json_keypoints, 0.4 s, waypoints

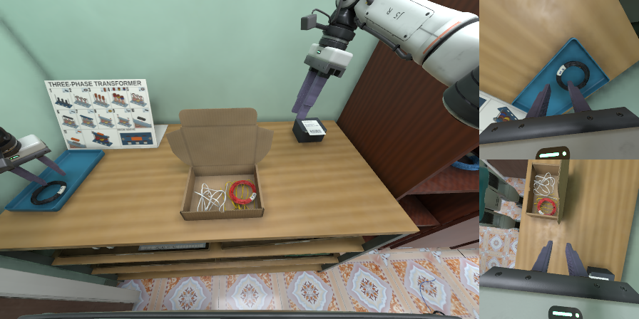R 589 -181 272, -13 23 -96, 99 5 -12, 34. L 496 680 65, 15 19 -97, -79 61 0, 44. Base. Head 0 47. Camera 150 0 530, 68 0 -73, 0 -100 0
{"right": {"points": [603.7, -208.9, 387.8, 561.6, -182.2, 275.3, 615.5, -179.5, 268.9]}, "left": {"points": [478.0, 656.7, 181.7, 470.5, 699.4, 65.3, 521.4, 659.8, 65.4]}, "base": [0.0, 0.0, 0.000], "head": [0.001, 0.821]}

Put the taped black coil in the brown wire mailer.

{"right": {"points": [603.7, -209.0, 387.8, 561.6, -182.3, 275.3, 615.5, -179.6, 268.9]}, "left": {"points": [481.4, 659.9, 136.4, 474.1, 702.8, 20.0, 524.9, 663.2, 20.1]}, "head": [0.002, 0.819]}
